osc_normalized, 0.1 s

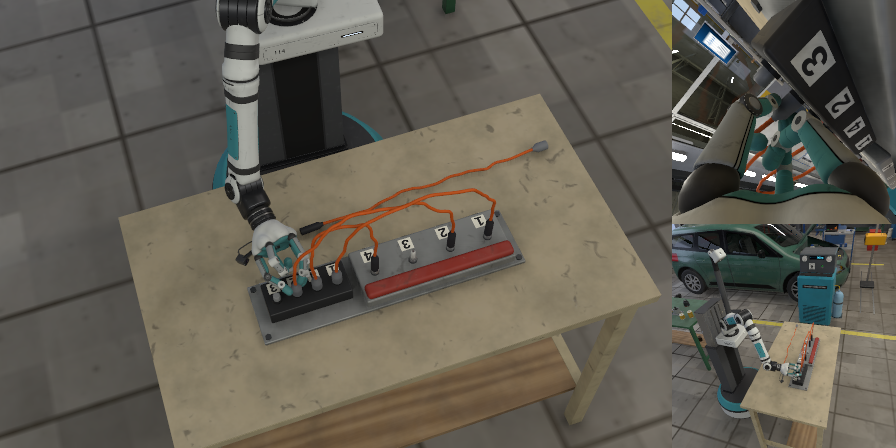R 745 -170 878, 94 21 -27, -18 98 11, 14, tips 0 -19 150, -20 6 93, 6 12 144, -6 10 142, -26 -8 108. Base. Camera 1724 -279 2618, -53 11 -84, 27 96 -4

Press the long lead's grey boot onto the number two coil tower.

[-0.007, 0.002, -0.007, 0.000, 0.000, 0.000, 1.00, 0.000, 0.000, 0.000, 0.000, 0.000, 0.000, 0.000, 0.000, 0.000, 0.000, 0.000, 0.000, 0.000, 0.000, 0.000, 0.000, 0.000, 0.000]
